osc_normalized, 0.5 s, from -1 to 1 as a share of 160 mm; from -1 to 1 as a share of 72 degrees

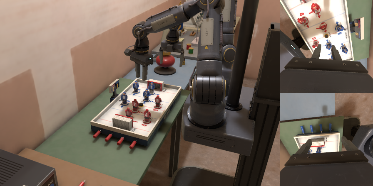R 330 -228 182, 0 0 -100, -100 3 0, 103. L 398 41 202, 0 0 -100, 89 -45 0, 35. Base. Camera -45 1136 746, 34 -81 -47, -92 -38 0

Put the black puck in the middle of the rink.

done
